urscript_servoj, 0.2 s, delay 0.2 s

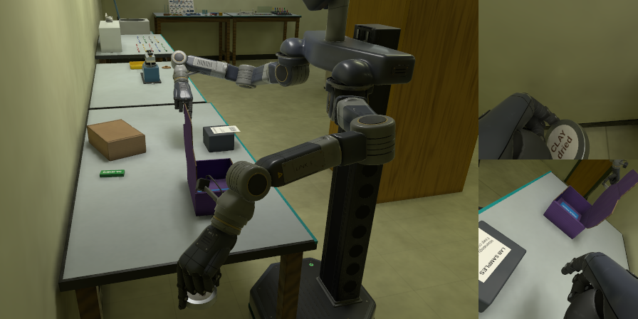R joints 68 76 -67 60 104 -107 -93, 449 -420 137, 0 0 -100, 0 100 0, 72, tips 15 -12 123, 15 105 123, 6 44 74, -10 40 66, -21 39 59. L joints 68 91 -99 53 84 -48 20, 577 598 121, 0 0 -100, -87 -50 0, 46, tips 15 -4 125, 15 -86 128, 7 -45 62, -10 -42 56, -22 -41 51. Torso joints 536. Base. Camera 670 1204 677, -24 -88 -41, -97 26 2
servoj([1.1866, 1.3278, -1.1761, 1.0492, 1.8176, -1.8669, -1.6280]) # right
rq_move(64) # right
set_thumb([0.015, -0.012, 0.123]) # right
set_index([0.015, 0.105, 0.123]) # right
set_middle([0.006, 0.044, 0.074]) # right
set_ring([-0.010, 0.040, 0.066]) # right
set_little([-0.021, 0.039, 0.059]) # right
servoj([1.1815, 1.5901, -1.7261, 0.9243, 1.4700, -0.8364, 0.3483]) # left
rq_move(133) # left
set_thumb([0.015, -0.004, 0.125]) # left
set_index([0.015, -0.086, 0.128]) # left
set_middle([0.007, -0.045, 0.062]) # left
set_ring([-0.010, -0.042, 0.056]) # left
set_little([-0.022, -0.041, 0.051]) # left
set_torso([0.536])
set_base([0.000, 0.000, 0.0000])

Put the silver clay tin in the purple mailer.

servoj([1.1874, 1.3275, -1.1760, 1.0502, 1.8174, -1.8662, -1.6284]) # right
rq_move(65) # right
set_thumb([0.015, -0.012, 0.122]) # right
set_middle([0.007, 0.044, 0.074]) # right
servoj([1.1809, 1.5906, -1.7266, 0.9244, 1.4694, -0.8369, 0.3493]) # left
rq_move(174) # left
set_thumb([0.015, -0.014, 0.126]) # left
set_index([0.015, -0.084, 0.128]) # left
set_little([-0.021, -0.040, 0.052]) # left
set_base([0.004, -0.013, 0.1767])
